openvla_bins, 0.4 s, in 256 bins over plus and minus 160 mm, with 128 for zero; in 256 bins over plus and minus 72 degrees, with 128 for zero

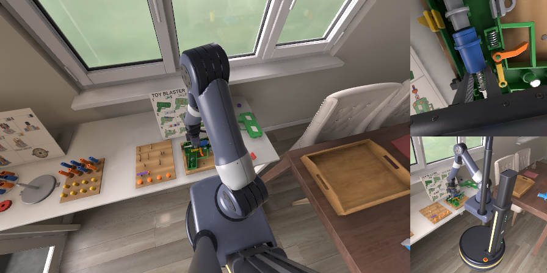R -59 47 829, 1 53 85, 25 82 -52, 22. Base. Head -13 58. Camera 1519, 0 -53 -85

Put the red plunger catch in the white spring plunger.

130 115 106 128 127 126 59 128 128 128 128 128
